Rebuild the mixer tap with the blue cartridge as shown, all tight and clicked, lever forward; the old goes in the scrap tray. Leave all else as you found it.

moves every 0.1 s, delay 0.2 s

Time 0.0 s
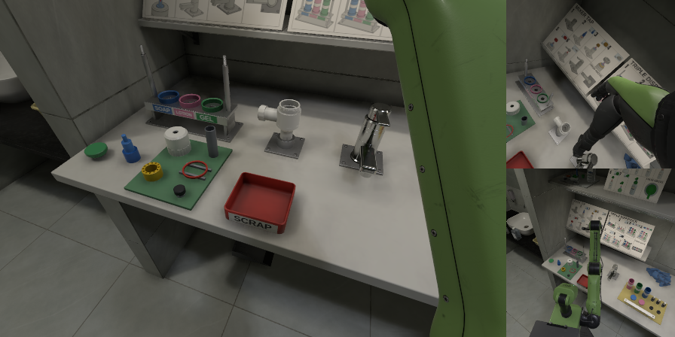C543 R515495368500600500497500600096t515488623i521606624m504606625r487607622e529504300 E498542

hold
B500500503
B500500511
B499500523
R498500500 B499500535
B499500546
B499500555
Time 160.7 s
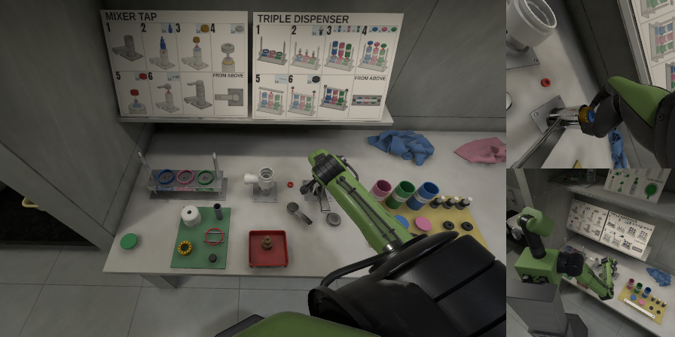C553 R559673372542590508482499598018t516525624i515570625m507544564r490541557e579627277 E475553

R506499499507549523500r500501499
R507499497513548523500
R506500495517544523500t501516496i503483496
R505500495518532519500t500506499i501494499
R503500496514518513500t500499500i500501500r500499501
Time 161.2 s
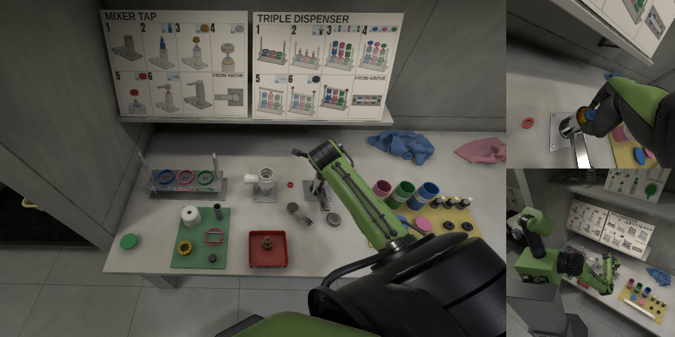C553 R560673372500600502565499576018t516525624i515570625m507545563r490543556e574627284 E475553

R501500498502502502500t500498500i499502500
R498500502490488491500t500498500i499503500
R496500504483472482500t499497500i499504500
R495500504482460478500t499495500i500505500m500499505r500499504
R495500502486453476500i500503500m500499506r500499505
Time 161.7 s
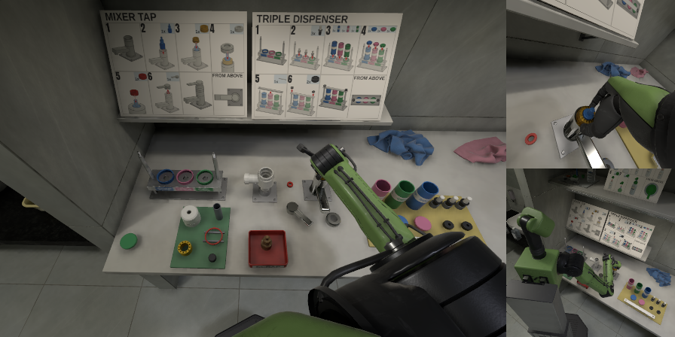C553 R560673372495600507573499569023t516522624i515573625m507545563r490542557e576626282 E475553

R495500500491450476500m500500506r500499506
R496500497496450476500m500500506r500500505
R496501496500450476500m500500505r500500504
R496503495505450476500
R497503494509451476500m500500502
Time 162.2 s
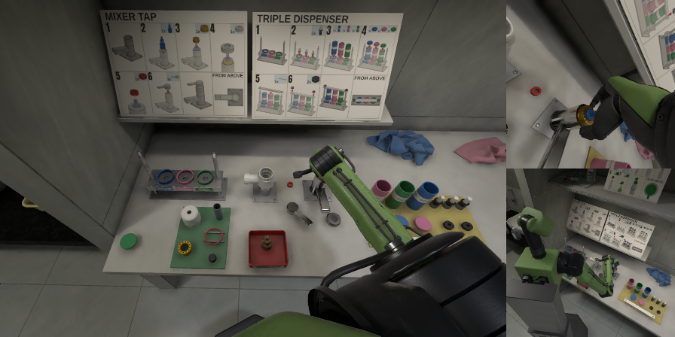C553 R560673372538593503495499600029t515517624i514577625m507544571r490540564e576627282 E475553

R500504493514451478500
R501504493517452481500
R502505494519455484500
R503505494521459487500t500501500i501498500
R504503495517471492500t500505500i501495500
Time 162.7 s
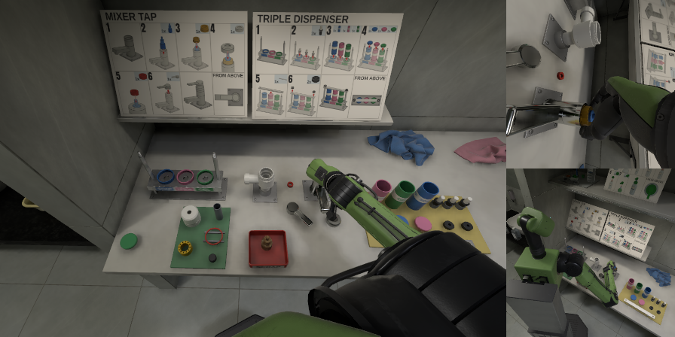C553 R559673372544566560419500559029t515517624i514577625m507544574r490540566e590621268 E475553

R503501497510485497500
R501500499504494499500t500504500i500495500
Rt500504500i499500500
R499500500500500500500i500501500
Rt500501500i500497500
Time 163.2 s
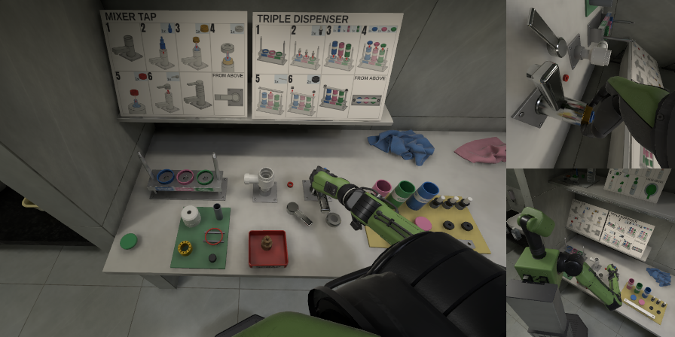C553 R560674371524547585404500527022t515522624i515573626m507544574r490540566e596616264 E475553

Rt500508498i501488498m500500498r500500499
Rt501517496i502480495m500500497r500500497
Rt502521494i503477493m500500497
R500500501498503501500m500500497r500500497
R499499501495507502500t502522494i503478494m500500497r500500497
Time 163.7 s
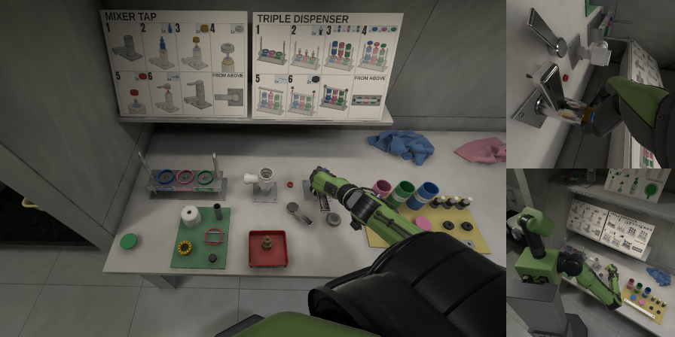C553 R560674371524547585404500527018t515524624i515571625m507544572r490540564e596616264 E475553

R498498503488518505500m500500497
R497497505482530509500m500500497r500500497
R497496505480540513500
R498496506481545516500m500500497r500501497
R500497507483548519500
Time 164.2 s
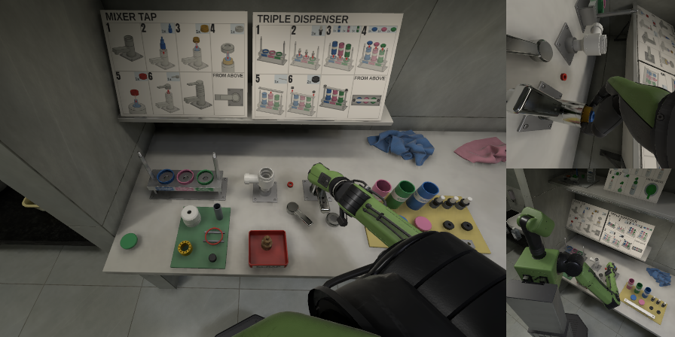C553 R559674372542565564417499556018t515525624i515571625m507544567r490541559e593618266 E475553

R502497506487549522500t502520495i503478494m500500497r500501498
R504497505491549523500t501519495i503479494m500501498r500501499
R505498504496549524500t501518495i503480495m500501498
R506499502500549524500t501517495i503481495r500501499
R507499500504550523500t501516496i502483496
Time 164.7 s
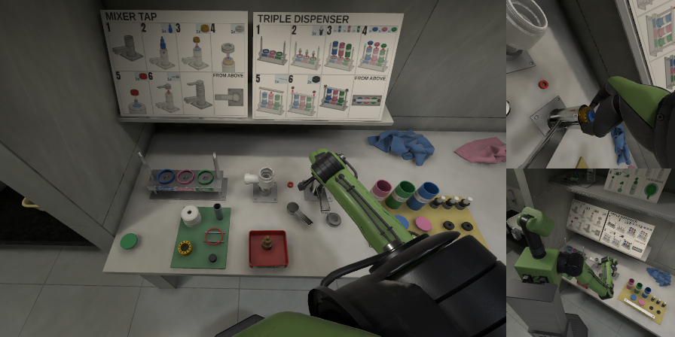C553 R559673372539592505490499599018t515525624i515571625m507545563r490542556e578627278 E475553

R507500499509549523500
R506500497515547524500i502482495
R506501495517540522500t501509498i501490498
R505501495517527518500t500501500i500499500
Rt500499500i500502500
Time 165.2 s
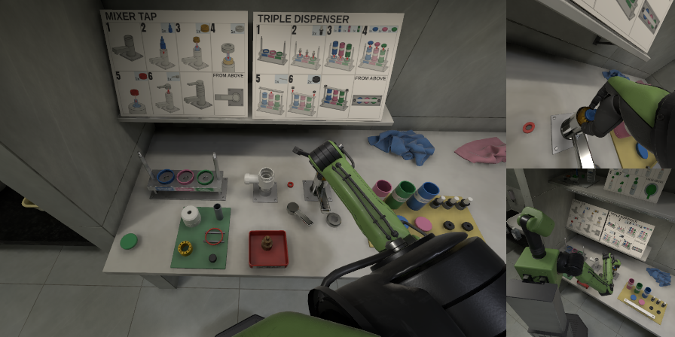C553 R560673372497600505570499572018t515524624i515570625m507545563r490543556e575627284 E475553

R500500499496496497500t500498500i500503500
R497499503486481487500t500497500i501504500
R495499505482467480500t500495500i500505500m500499502r500499502
R495500503484457477500i500503500m500499506r500499505
R496500500488452476500m500500507r500497506
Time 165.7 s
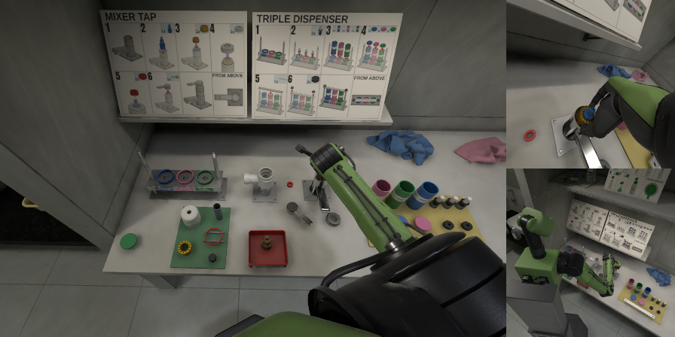C553 R560673372498600504569499573024t515521625i516575625m507545563r490543556e576626283 E475553

R496500498493450476500m500500506r500498506
R496501497497449476500m500500506r500499505
R495503496502450476500r500500504
R496503495506450476500
R498503494511451477500
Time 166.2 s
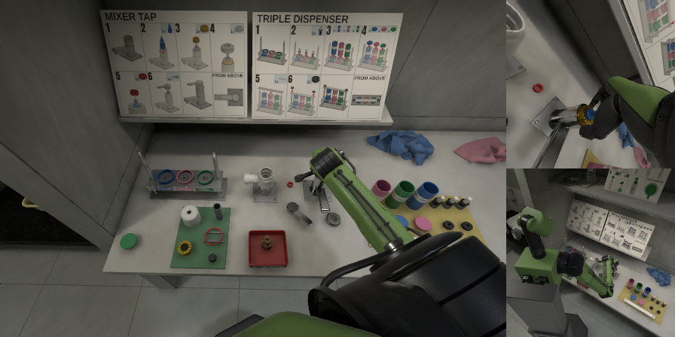C553 R560673372544589510478499598028t515517625i515577625m507544573r490540565e578627278 E475553

R500503493515451479500
R502504493518453482500
R503505494520457486500
R504505494520463490500t500505500i500495500
R503503496514477494500
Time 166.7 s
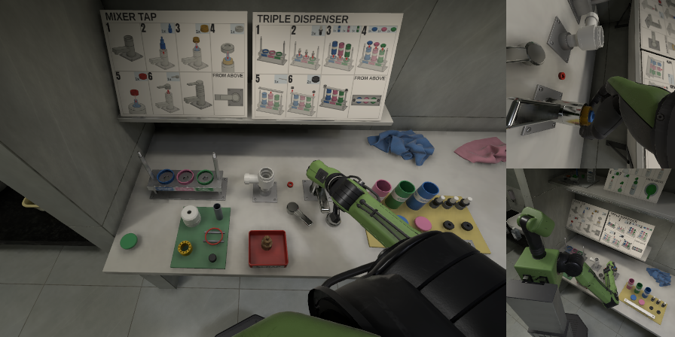C553 R559673372542563565416500554028t515517625i515577625m507544574r490540566e591620267 E475553

R502501498507489497500t500505500i500495500
Rt500505500i499500500
R500500500501499500500t500502499i500497499
Rt500508498i501489498m500500498r500501498
Rt501516496i502481496m500500497r500500497
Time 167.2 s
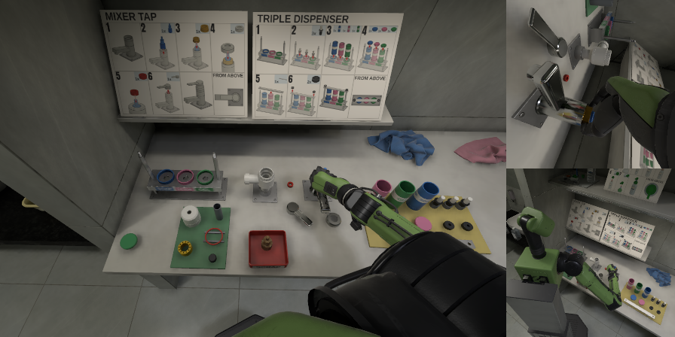C553 R560674371524547585404501527021t515523625i515573626m507544574r490540566e596616264 E475553

Rt502521494i503478494m500500497r500500497
Rm500500497r500500497
R500499500499501500500t501522494i503477494m500500497r500500497
R499499500496505501500i503477493m500500497r500500497
R498499502492511503500m500500497r500500497
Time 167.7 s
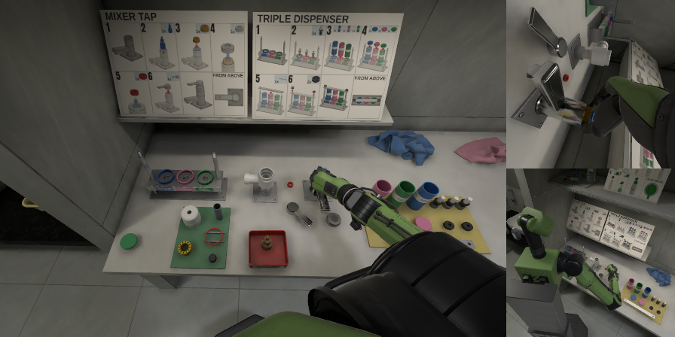C553 R560674371524547585404500527018t516525624i515571625m507544570r490540562e596616264 E475553

R497498504486523507500t502521494m500500497r500501497
R497496505482534510500t502520494i503479494m500500497
R498496506480542514500
R499496506482546518500m500501498r500501498
R501497506485548521500
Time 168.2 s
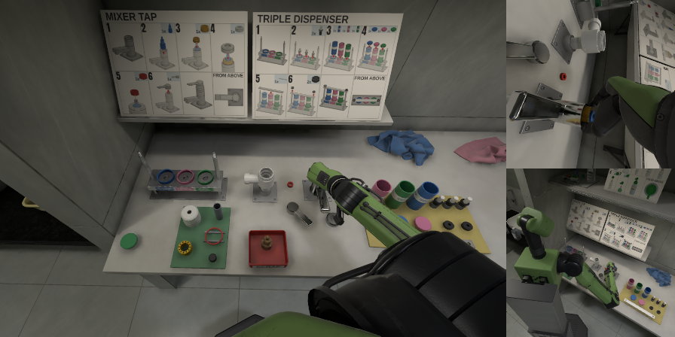C553 R559674372545567559421499561018t516525624i515571625m507544565r490541558e592619267 E475553

R502497506488549523500
R504498504492549523500
R505499503497550524500
R507499501502550524500
R507500500506550523500
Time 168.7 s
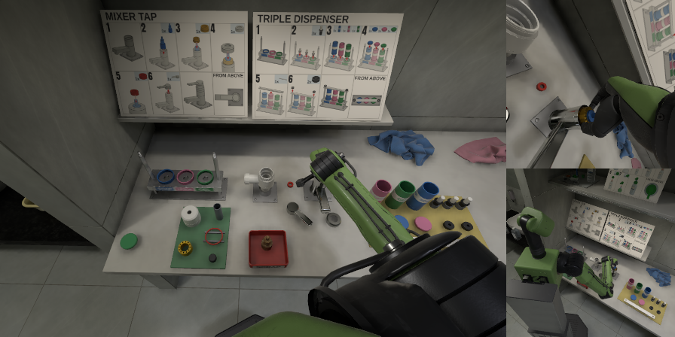C553 R559673372536593502496499600018t515525624i515570625m507545563r490542556e577627279 E475553

R507500498511549523500
R506500496516545523500t502518495i502482495m500500499r500501500
R505501495517534520500t501507499i501492499
R504501495515521515500t500499500i500501500m500500501r500499500
R502500497505505504500t499498500i500502500m500500501r500499500
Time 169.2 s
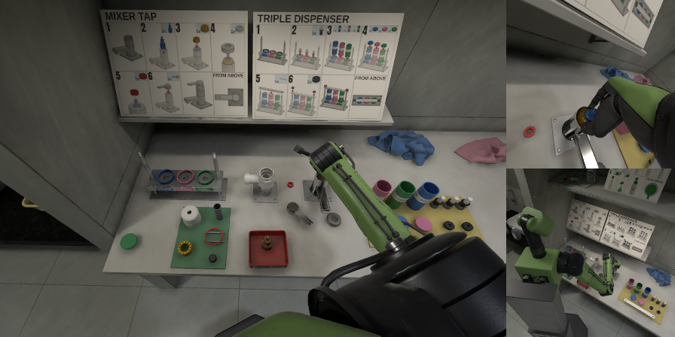C553 R560673372494600508573499568018t516524624i516570625m507545563r490543556e575626283 E475553

R499500501492491493500t499498500i499503500
R496499504484475484500t499497500i500504500
R495500505482462478500t500495500i500504500m500499504r500499504
R495500503485454476500m500500506r500499505
R495500500490451476500t500497500m499500506r500500507
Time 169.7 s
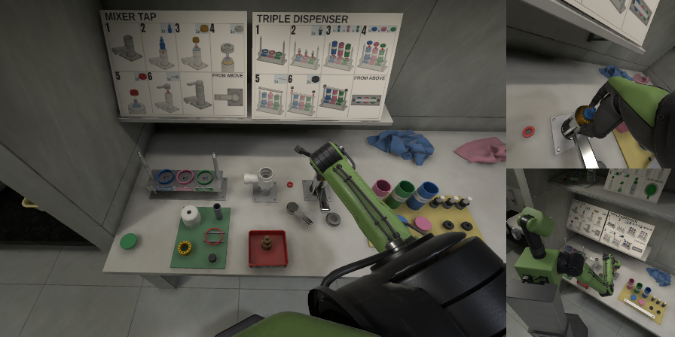C553 R560673372501600501564499577025t515521624i515575625m507545564r490542556e575627283 E475553

R496500497495450477500m499500505r500499506
R496501496499450476500m500499504
R496502495504450476500m500499503r500499503
R497503495508451476500m500499502
R499504493513451478500
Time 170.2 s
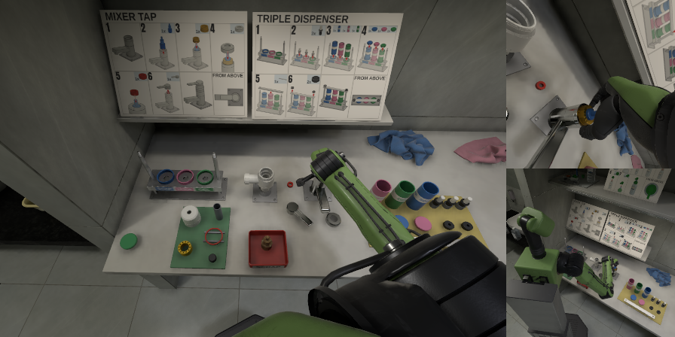C553 R560673372543590509480499598029t515517624i515577625m506544573r490540565e577627280 E475553

R501504493517451480500m500500501
R502504494519454483500
R503505494521458487500
R503504495518469491500t500505500i500495500
R503502496511482495500
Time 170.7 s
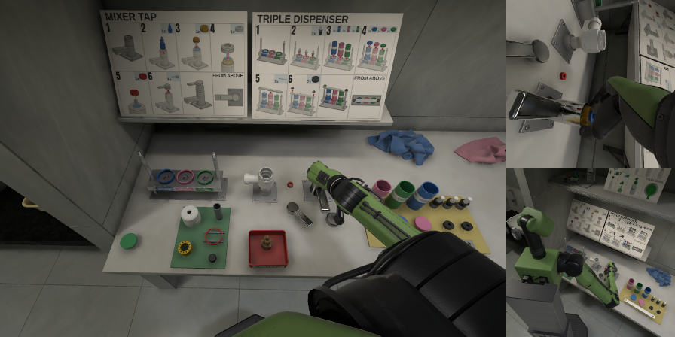C553 R559674372539560570413500549029t515517624i515577625m506543574r490540566e592619267 E475553

R501500499505493499500t500505500i500495500
R500500500t500504500i500495500
R500500500500500500500t500504500i499500500
R500500500t500501499i500497499
Rt500509498i501489497m500500498r500501498
